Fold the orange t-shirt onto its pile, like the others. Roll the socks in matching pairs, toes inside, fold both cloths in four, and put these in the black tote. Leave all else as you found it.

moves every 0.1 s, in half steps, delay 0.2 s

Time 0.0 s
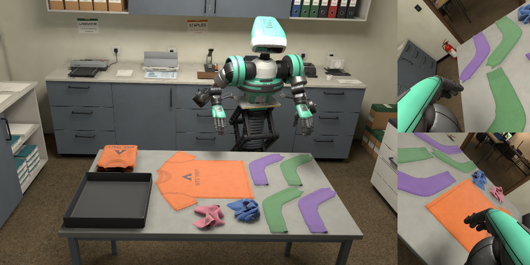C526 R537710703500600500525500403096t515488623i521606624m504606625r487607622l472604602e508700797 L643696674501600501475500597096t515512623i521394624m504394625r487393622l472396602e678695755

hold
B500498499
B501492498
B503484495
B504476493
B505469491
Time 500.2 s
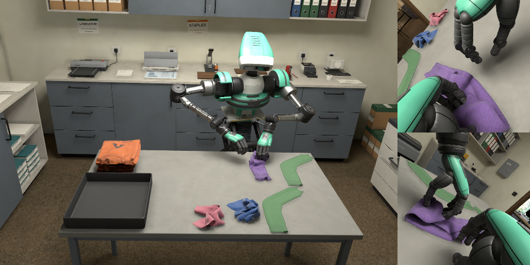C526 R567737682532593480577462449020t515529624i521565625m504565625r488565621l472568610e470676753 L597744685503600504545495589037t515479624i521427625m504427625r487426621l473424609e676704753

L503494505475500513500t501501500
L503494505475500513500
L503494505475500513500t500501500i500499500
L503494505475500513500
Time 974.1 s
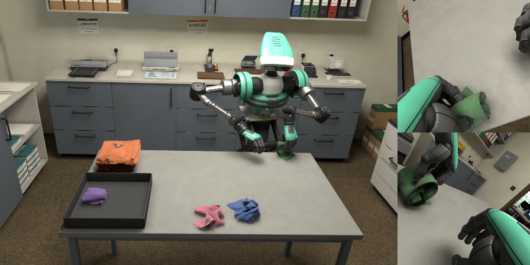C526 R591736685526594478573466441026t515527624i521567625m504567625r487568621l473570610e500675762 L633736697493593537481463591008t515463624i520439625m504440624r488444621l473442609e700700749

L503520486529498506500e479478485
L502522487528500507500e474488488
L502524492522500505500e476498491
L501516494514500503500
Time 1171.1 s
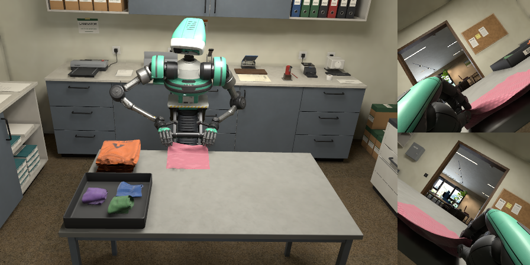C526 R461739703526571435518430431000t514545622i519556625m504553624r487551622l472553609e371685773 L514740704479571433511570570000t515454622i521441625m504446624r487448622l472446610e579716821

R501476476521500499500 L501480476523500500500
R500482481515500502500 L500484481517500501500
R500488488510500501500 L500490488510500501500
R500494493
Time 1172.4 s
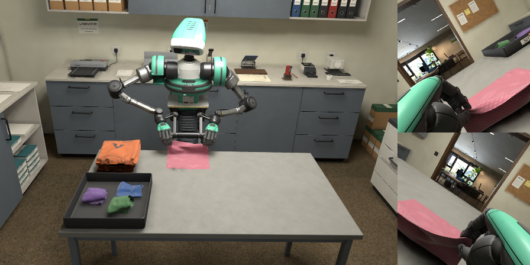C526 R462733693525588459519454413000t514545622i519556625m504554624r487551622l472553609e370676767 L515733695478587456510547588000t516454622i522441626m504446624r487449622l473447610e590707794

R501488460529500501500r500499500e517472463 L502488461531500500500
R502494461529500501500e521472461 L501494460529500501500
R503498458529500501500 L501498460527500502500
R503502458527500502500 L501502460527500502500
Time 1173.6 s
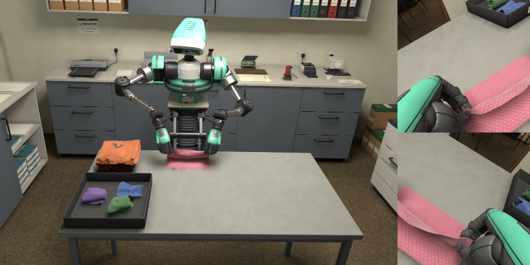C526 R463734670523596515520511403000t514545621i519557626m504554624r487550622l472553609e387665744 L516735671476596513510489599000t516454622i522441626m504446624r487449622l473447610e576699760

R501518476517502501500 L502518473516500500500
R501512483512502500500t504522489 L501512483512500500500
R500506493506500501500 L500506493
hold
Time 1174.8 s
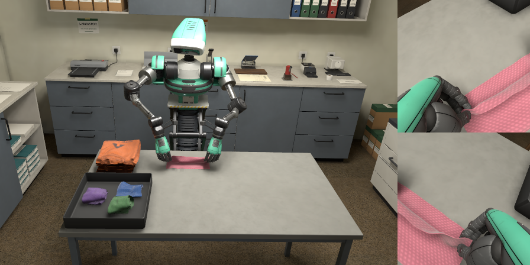C526 R463740662522590537519533408000t514546621i519557626m504554625r487550622l472553609e405670736 L517741663475590535510467594000t516454622i522441626m504446624r487449622l473447610e562692747

R502518487517500501500 L500516488516500500500
R499514491513500502500 L500512493512500500500
R501508494507500500500 L501508494507500500500
R501504497
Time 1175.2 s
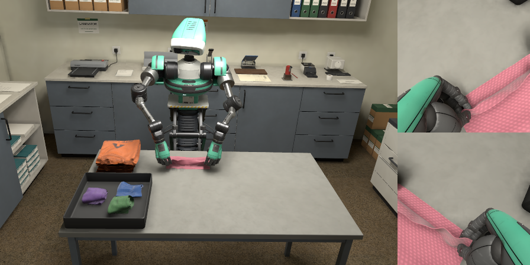C526 R464743659521586547519543412000t514546621i519557626m504554625r487550622l472553609e415672733 L517744661475586544510457590000t516454622i522441626m504446624r487449622l473447610e555688743

hold
hold
hold
hold
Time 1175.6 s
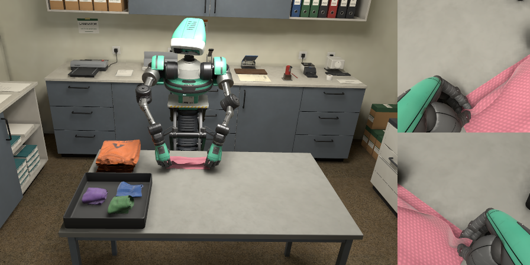C526 R464744658521584549519546413000t514546621i519557626m504554625r487550622l472553609e420673733 L517745660475584547510454588000t516454622i522441626m504446624r487449622l473447610e551685741

Rt504520491i501483493r500501500 L500500500498500501500t502480490i498517493m500506497
R501500497494500499500t502508497i501490496m500498499r500504500l500503500 L499502498496500500500t501492497i499511497m500502499r500497500l499497500
R501500494492500498500t501493502i501499499m500504500r500507500l500507500 L500502496491500501500t500507501i499502499m500496500r500492500l500495500
R500500493489500497500t500490503i500500499m500503501r500507500 L499500494489502502500t499511503i500501500m500496501r500493500
R502500492487500498500t500482503i501506500m500509501r500510500l500508500 L499500491487502501500t499517502i500495499m500491500r500492500l499490500
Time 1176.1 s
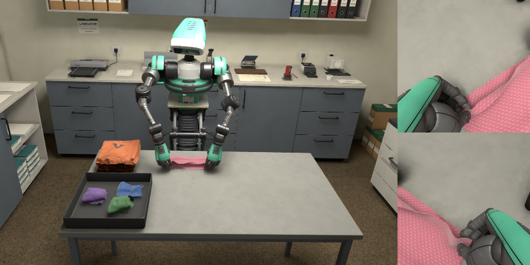C526 R464744658521585547519544412000t515546622i521558626m504555625r487552622l472554609e419673733 L517745660474585545511456589000t516454622i521441626m504445625r487447622l472445610e552686741

R502500492485498498500t500490501i501504500m500503500r500504500l500504500 L499500491486500499500t500510502i500497500m500497501r500497500l500495500
R502500492480498498500t500491500i500507500m500507500r500507500l501507500e466494506 L500500493481500500500t500509500i500493500m500494500r500493500l501494499
R502500492476498499500t500499500i500501500m500501500r500502500l500503500 L499498494474502500500t500502500i500498500m500498500r500497500l500497500
R503498493473500498500t500495500i500506500m500506500r500507500l500508500 L499500494471500499500t500506500i500493500m500493500r500492500l500492500
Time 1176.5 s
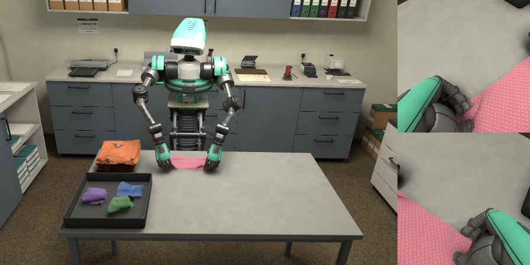C526 R464744655522590538521534408015t515531624i521562625m504561625r487561622l472562609e415673734 L516745658474589536512465593016t515469625i521439625m504438625r487439622l472437610e555689743

R500498493471500499500t500498500i500502500m500502500r500503500l500503500 L499500494473500498500t500501500i500498500m500498500r500498500l500497500
R500498493471498499500t500493500i500507500m500508500r500508500l500508500 L499498491473500498500t500506500i500493500m500494500r500493500l500493500e528516523
R502498492473498498500t500498500i500502500m500502500r500502500l500502500 L499498491473502498500t500502500i500499500m500498500r500499500l500498500
R502498492473500498500t500494500i500506500m500506500r500506500l500506500 L500498493474500500500t500507500i500494500m500493500r500494500l500493500
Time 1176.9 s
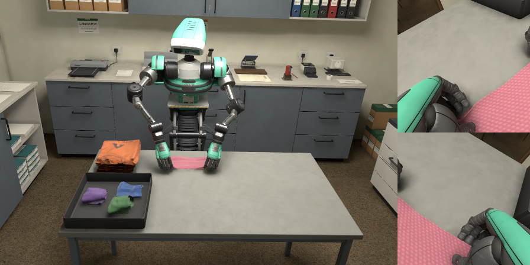C526 R464745653522595520521515403024t515527624i521566625m504566625r487567622l472569609e406672736 L516746655476595518512485598025t515473624i521433625m504433625r487433622l473431609e561695749

R503498493474500500500t500498500i500502500m500502500r500501500l500502500 L500500493474500500500t500502500i500499500m500498500r500499500l500498500
R502496496481500500500t500495500i500505500m500505500r500505500l500505500 L500496496480500498500t500505500i500495500m500495500r500495500l500495500
R500494500487500501500t500496500 L500494500486500497500
R499490503492500502500i500503500e491490501 L499488503493500497500
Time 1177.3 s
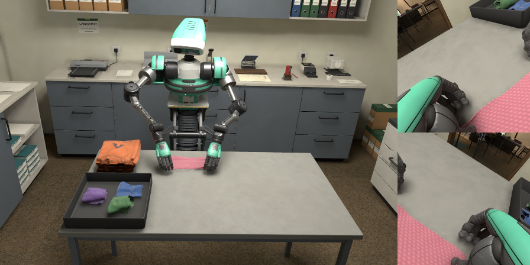C526 R465744650523597500522495403035t515522624i521572625m504572625r487573622l472575610e400672738 L516745653477597498513505599036t515479624i521428625m504427625r487427622l473425609e567699754

R501484502495500503500 L498482504495500496500
R501476502495500503500 L499478503
R499474506 L500476504498500497500
R499476506498500504500 L500476504498500497500
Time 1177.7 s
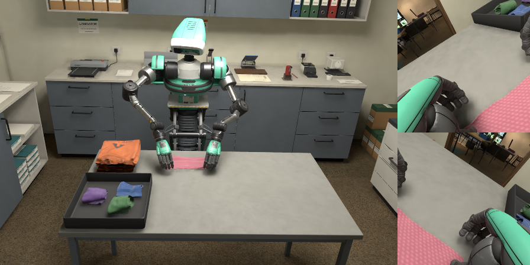C526 R465741651521598495522490403041t515519624i521575625m504575625r487575622l472577610e398670739 L516742653479598494513509599041t515481624i521425625m504425625r487425622l473422609e568699756

R500482504 L499482506498500497500
hold
R501498502 L500498500
hold
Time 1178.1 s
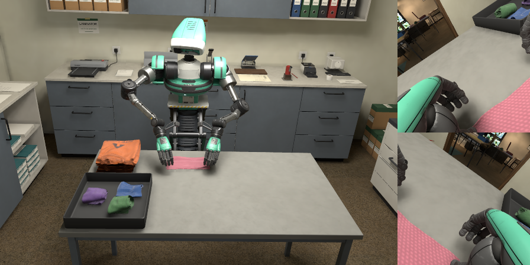C526 R465737651519598494522489403041t515518624i521575625m504575625r487576622l472577610e397668739 L516738654482598492513510599041t515481624i521425625m504425625r487425622l473422609e569699756

hold
R494490509501498502500t500501500i500499500r500499500 L499494506499504498500t500501500i500499500m500499500r500499500l500499500
R486480520500494504500t500502500i500498500m500498500r500498500l500499500 L500490512500508496500t500502500i500498500m500498500r500498500l500498500
R480470529500490507500t500505500m500499500l500498500 L500486516500514493500i500498500
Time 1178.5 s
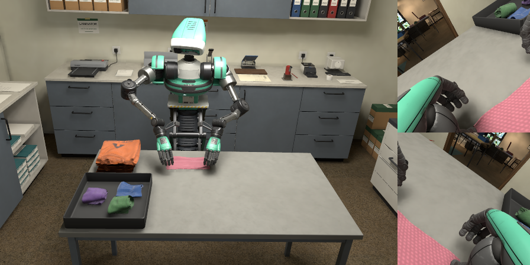C526 R465737652519598494523490403041t515519624i521575625m504575625r487575622l472577610e396668740 L516738654482598492514510598041t515481624i521425625m504425625r487424622l472422609e570699756

R476466534501488509500t500502500i500498500m500498500r500498500l500499500 L500482519500518493500t500502500i500498500r500498500l500498500
R474464537502486508500t500504500i500498500l500498500 L499480522500518493500t500502500i500498500m500498500r500498500l500498500
R474464537502486508500t501508498i500495499m500497499r500498500l500497500 L499482522500518493500t501502500i500498500r500498500
R474464537501486509500t500501500i500499500m500499500e464470525 L499482522500520493500t501503500i500498500m500498500r500498500l500498500
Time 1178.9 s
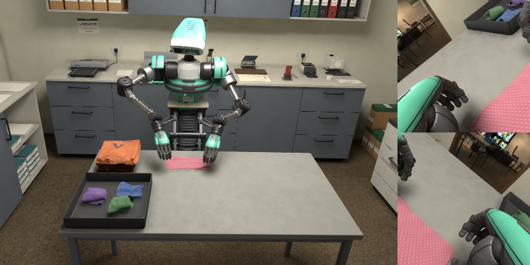C526 R460730659514599496531492405035t515522624i521572625m504573625r487573622l472576610e388663743 L516735658486599494526509596046t514483624i521423625m504423625r487422622l472420610e573697756

R474462537501486509500t500505499i500497500m500498500r500497500l500497500e467470523 L501482521501520490500i500498500m500498500r500498500
R472462538504486510500t499498501i500500501 L501480521501518490500t500503500i500498500m500498500r500497500l500498500
R473464540504486510500t500502500i500499500r500497500l500498500 L499480522502518492500i500498500m500498500l500498500
R474462537504486510500t501508498i500495499m500497499 L500478519500518493500t500502500i500497500m500498500r500498500l500497500
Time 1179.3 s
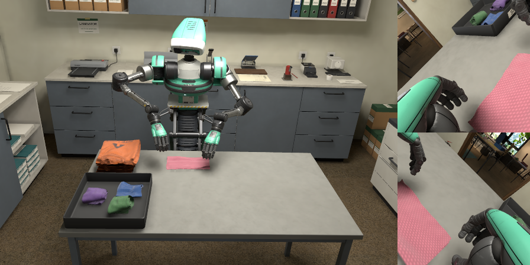C526 R454723667507600498541495409028t515527624i521569625m504571625r487570622l472572610e381658749 L516731662492600496540507592051t515486624i521420625m504420625r487419622l472418610e576695757

R475466536502488508500t500499500i500499500m501500500l501498500 L501482521500518493500t500502500m500498500r500498500
R480472529501490506500t500502500i500497500m500499500 L499486517501516494500m500498500
R486480520501492506500t499495502i500501501m500499501 L500490512501510494500
R494488509t500501500i500499500m500499500 L500496504501504497500
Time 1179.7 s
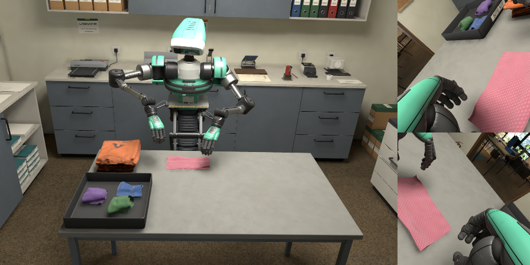C526 R448716675501600499550499413024t515529623i521567625m504569625r487568622l473570610e375654755 L516727667497600497552504586056t515489624i521418625m504418625r487417622l472415610e578693757

Rt500498500i500501500m500498500
R501500502t500499500m500499500 L500500500
hold
hold
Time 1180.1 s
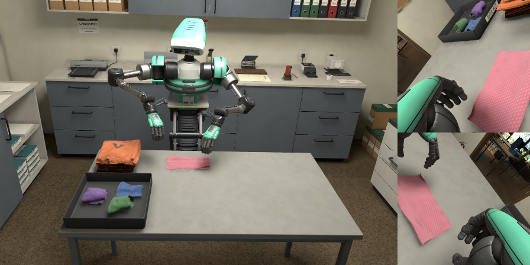C526 R447714676500600500551500414025t515527624i521567625m504568625r487568622l473570610e374654755 L517727667498600497553503585057t515489624i521417625m504417625r487417622l472415610e579693757

R500500500
L496500500500504500500t500502500i500499500m500499500r500499500l500499500
L486504499500512500500
L476508499500518500500t500503500i500497500m500497500r500497500l500497500
L467510499499524498500
L464512499499530498500t500503500i500496500m500496500r500496500l501498500
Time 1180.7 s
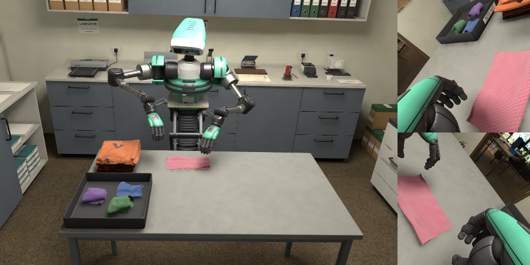C526 R447714676500600500551500414026t515527624i521567625m504568625r487568622l473570610e374654755 L515727667498600498556503582059t515490624i521417625m504416625r487416622l472414610e578693756

L463514497502532499500l500499499
L464514499502530499500t500504500i500496500m500497500r500496500l500497499
L467514499500530500500m500498500
L468514498499530498500t500504500i500497500m500497500r500497500l500494498
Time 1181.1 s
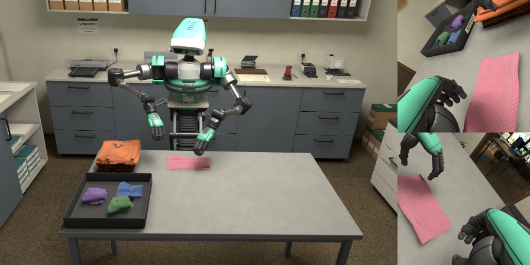C526 R447714676500600500551500414026t515527624i521567625m504568625r487568622l473570610e374654755 L508730667499600498572502569065t515493625i521413625m504413625r487412622l473412610e572692752

L470514497499530498500l500497499
L473516498502530499500t500504500i500497500m500496500r501497500l500497499
L476516499502530499500
L478514499500530500500t500504500i500496500m500496500r500496500l500497499
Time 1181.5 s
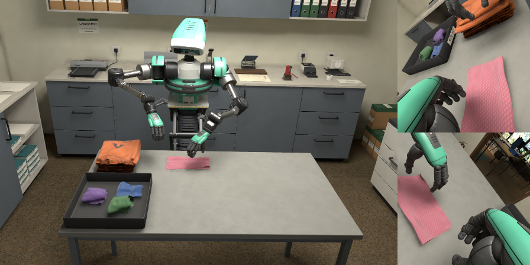C526 R447714676500600500551500414026t515527624i521567625m504568625r487568622l473570610e374654755 L501733666499600499586501551073t515497625i521409625m504409625r487409622l473407608e566692748

L479516501499530498500
L483516499501530497500t500503500i500496500m500497500r500496500l500497499
L486516499501530497500
L488516500500522500500
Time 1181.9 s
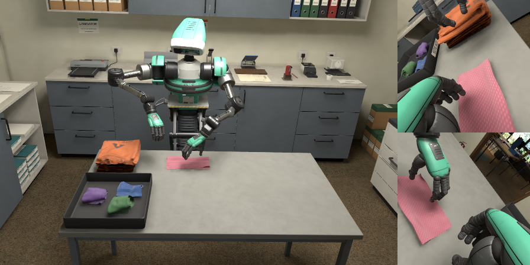C526 R447714676500600500551500414026t515527624i521567625m504568625r487568622l473570610e374654755 L496737666500600500595500530081t515501625i521405626m504405625r487405622l472404607e558690745

L488516500500512500500
L491518501500506500500
L491516501500506500500
L493518500500506500500
